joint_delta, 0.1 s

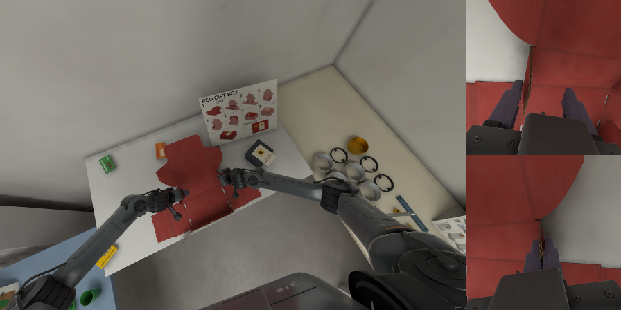R joints 25 23 -71 76 -15 -32 78, 453 -24 58, 40 35 -84, 24 -93 -27, 6. L joints 28 43 -67 88 -41 -31 109, 411 193 82, 20 -22 -96, 7 -97 23, 60. Torso joints 639. Base. Camera 213 -16 966, 35 -11 -93, -30 -95 0

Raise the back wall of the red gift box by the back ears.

R480516461521619514446494 L545471505432375552500500 B500500500
